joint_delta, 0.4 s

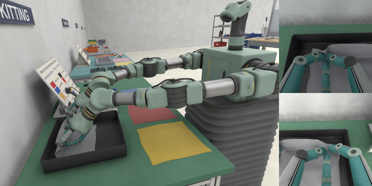R joints 90 -3 -98 27 -125 57 -35, 832 -59 86, 70 1 -71, -35 -87 -35, 2, tips 0 -7 145, 15 7 143, 2 3 144. L joints 87 -1 -95 26 -128 54 -35, 836 86 57, 70 1 -71, 37 -86 35, 1, tips 0 9 145, 9 -5 143, -7 -3 144. Torso joints 314. Base. Camera 642 705 481, -18 -91 -37, -98 22 -5

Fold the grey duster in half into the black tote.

R508528489570507558506499t500513492i488494493m514488487 L506506503507529555454499t500488493i488506493m515508490 B500500500
